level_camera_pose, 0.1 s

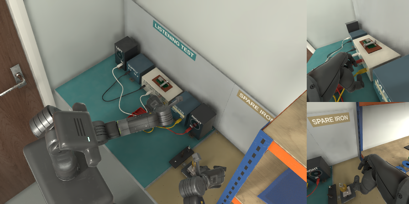R 292 1308 592, -2 77 64, 100 0 3, 11, tips 17 29 106, 18 65 108, 6 44 75, -10 40 66, -22 39 59. L 105 1464 986, 24 90 36, 64 13 -76, 15, tips 17 -26 106, 17 -68 108, 6 -44 72, -10 -40 63, -22 -39 57. Base. Camera 2311, 4 82 57, 100 -5 0
R573827398498577564600500503011t500500500i500500500m500500500r500500500l500500500 L526866496524590536564513424015t500500500i500500500m500500500r500500500l500500500 B500500500

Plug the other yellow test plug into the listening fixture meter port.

Ri499500499r500500501 L521859493533589531553510416016t500501500i500499500m501501501r500500502l500500501
